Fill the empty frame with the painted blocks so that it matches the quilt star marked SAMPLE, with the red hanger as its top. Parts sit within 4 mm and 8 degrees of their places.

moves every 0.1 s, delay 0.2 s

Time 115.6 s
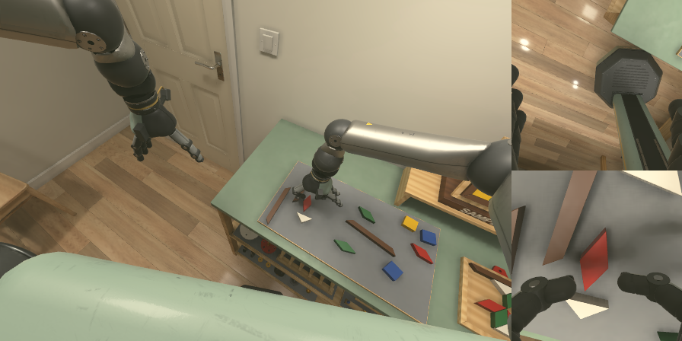C555 R546668341500600500600500492033t500474629i523600631m500524631r477602629e600568301 L441602339499600499599500483126t500576645i523426647m500426647r477426647e388498297

R501514498
R501511498
R500507498
R500503499
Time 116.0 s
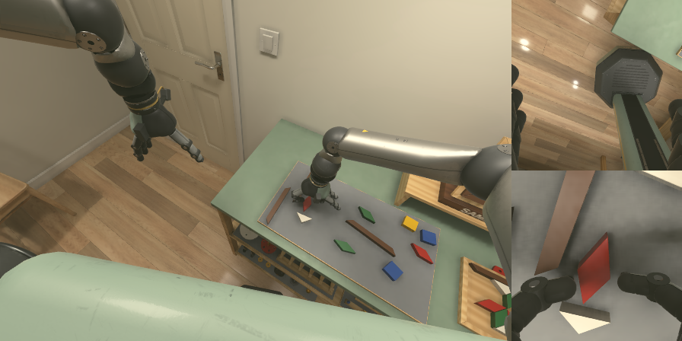C555 R546674341500600500600500492033t500474629i523600631m500524631r477602629e599571301 L441602339499600499599500483126t500576645i523426647m500426647r477426647e388498297

hold
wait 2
Rt500503501i500502498m500496500
Rt500505501m500495500
Rt500504500m500495500
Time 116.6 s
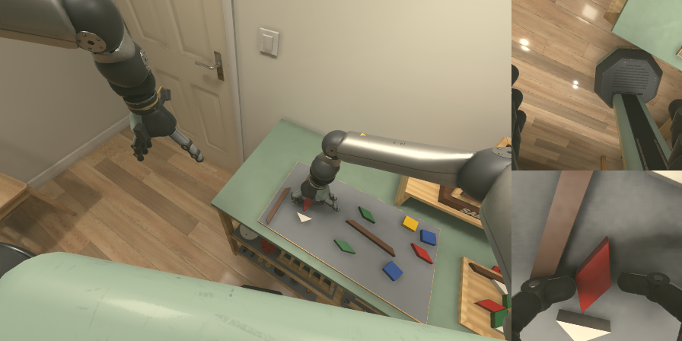C555 R546677341500600500600500492032t500474629i523600631m500524631r477602629e599572301 L441602339499600499599500483126t500576645i523426647m500426647r477426647e388498297

Rt500504500i500503497m500495500
Rm500495500
Rt500499499i500503497m500498499
Rt500501498i500501499m500495497r500499502
Ri500498502r500496504
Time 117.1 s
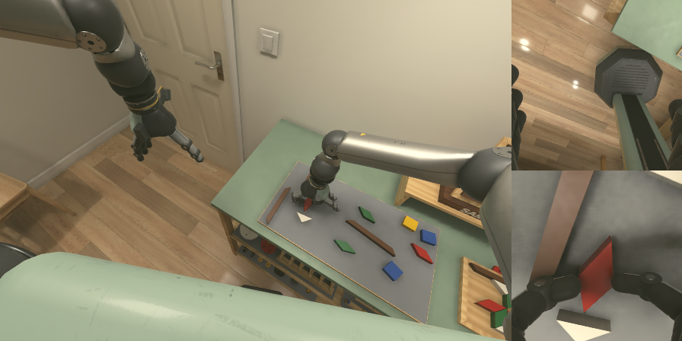C555 R546676341500600500600500492023t500478630i523599632m500519631r477602629e599572301 L441602339499600499599500483126t500576645i523426647m500426647r477426647e388498297

R500498499t500503498i500496503m500495498r500494505
R500493499i500495503r500494505
R500488499i500496503r500494505
R501485498i500494504r500494505
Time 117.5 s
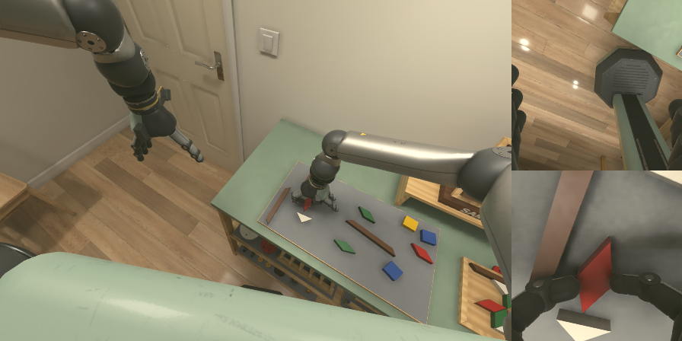C555 R546676341500600500600500492023t500478629i523595635m500518630r477598633e599572301 L441602339499600499599500483126t500576645i523426647m500426647r477426647e388498297

R503486497500501500500i500493504r500493505
R507487495500502501500i500495503
R515489490500505500500i500496502
R525493484499508500500i500495502r500497502
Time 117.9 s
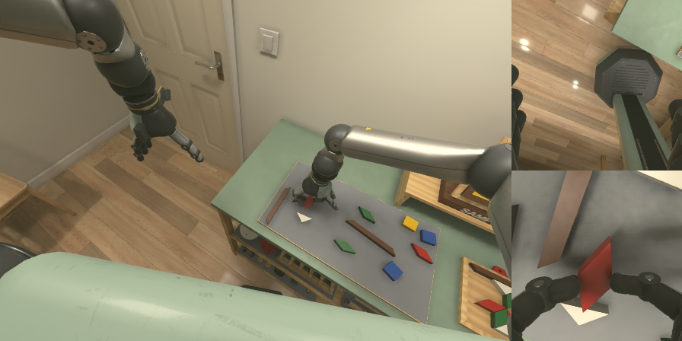C555 R547670340500600501600500491023t500478629i523588640m500518630r477591638e601570301 L441602339500600499599500483126t500576645i523426647m500426647r477426647e388498297

R534496478499511500500
R542499473500512500500
R546501471500512500500
R547501470500511500500
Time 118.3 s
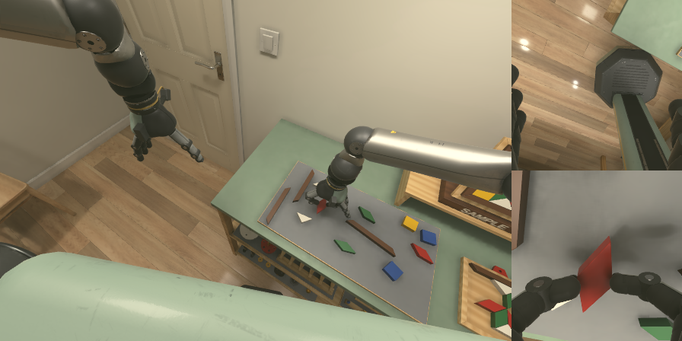C555 R559668333500600500598500478023t500478629i523582642m500518630r477588641e610568294 L441602339500600499599500483126t500576645i523426647m500426647r477426647e388498297

R546500471500511500500
R546501471500511500500
R546501471500512500500e526491459
R546501470500512500500
